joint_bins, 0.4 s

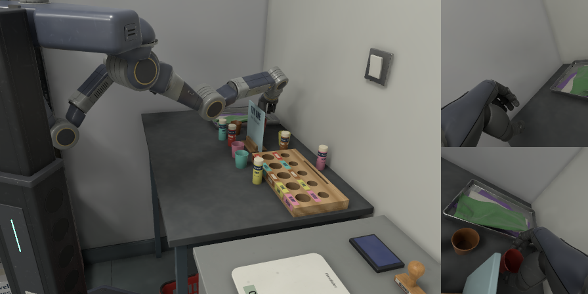R joints 29 64 18 30 16 -73 -54, 649 -466 922, -2 7 -100, 97 23 0, 38, tips 15 19 124, 24 72 125, 6 73 125, -10 41 58, -21 40 52. L joints -37 30 5 98 -23 -69 31, 567 -43 1041, 41 -21 -89, -91 -3 -41, 28, tips 15 -25 125, 21 -68 126, 4 -68 125, -12 -69 121, -27 -71 109. Torso joints 624. Base. Camera -696 -636 1451, 87 22 -44, 26 -97 3

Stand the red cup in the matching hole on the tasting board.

124 133 125 161 120 102 158 62 129 129 127 128 128 128 128 128 128 127 129 127 128 129 127 128 128 128 128 128 128 128 75 128 128 128 128 128 128 128 128 128 128 128 128 128 128 128 128 128 128 128
